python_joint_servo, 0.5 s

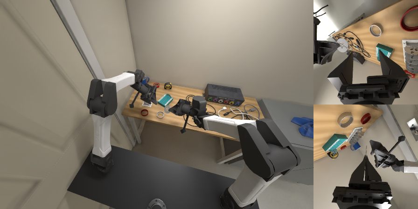R joints 29 21 120 -29 59 30, 442 32 943, 45 83 -32, -56 54 63, 0. L joints 3 34 78 53 46 -11, 481 164 931, 14 -70 -70, 40 69 -61, 75. Camera 28 19 1501, 61 15 -78, 24 -97 0
right.servo_j([0.505, 0.359, 2.098, -0.510, 1.034, 0.521])
right.gripper.move(0.000)
left.servo_j([0.059, 0.601, 1.366, 0.917, 0.811, -0.192])
left.gripper.move(0.075)

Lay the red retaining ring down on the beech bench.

right.servo_j([0.453, 0.376, 1.817, 0.020, 0.959, 0.551])
left.servo_j([0.056, 0.586, 1.482, 0.854, 0.929, -0.541])
left.gripper.move(0.074)
